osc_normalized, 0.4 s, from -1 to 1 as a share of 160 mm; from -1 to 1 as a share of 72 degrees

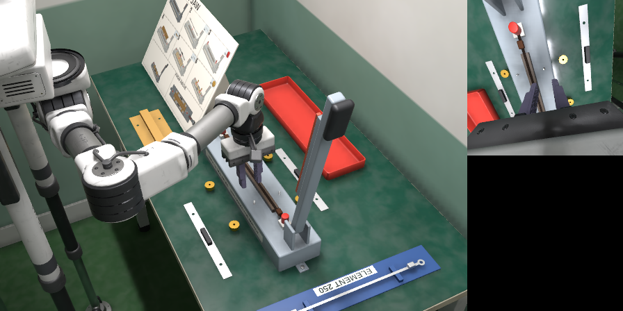R 610 -151 117, 1 -9 -100, -99 -16 0, 28. Base. Camera 359 -1028 1055, 17 71 -69, 96 -27 -3

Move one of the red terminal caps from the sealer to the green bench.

[0.217, -0.469, 0.001, -0.010, -0.005, 0.001, 0.49, 0.000, 0.000, 0.000]
